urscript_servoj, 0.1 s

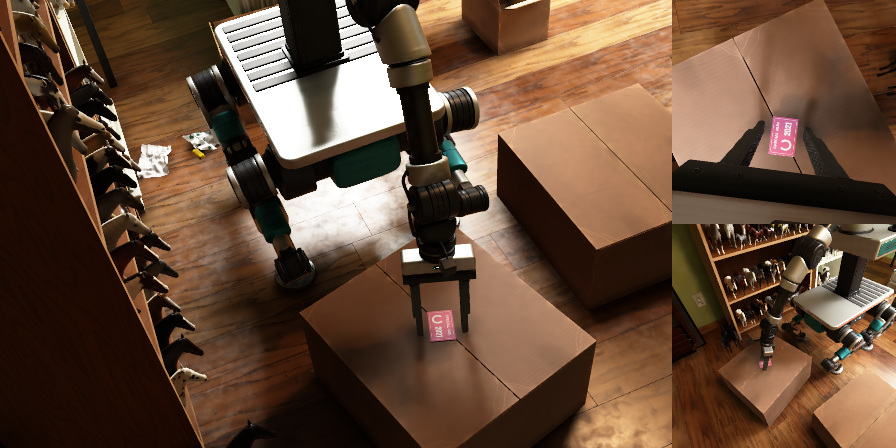R joints -8 113 -15 38 18 18 19, 608 -8 235, 23 -8 -97, -35 -94 0, 72. Torso joints 22. Camera 1454 -377 1494, -68 16 -72, 35 93 -12
servoj([-0.1360, 1.9680, -0.2550, 0.6642, 0.3146, 0.3065, 0.3239])
rq_move(112)
set_torso([0.022])

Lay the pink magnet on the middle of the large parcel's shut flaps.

servoj([-0.1360, 1.9588, -0.2502, 0.6819, 0.3144, 0.2976, 0.3188])
rq_move(104)
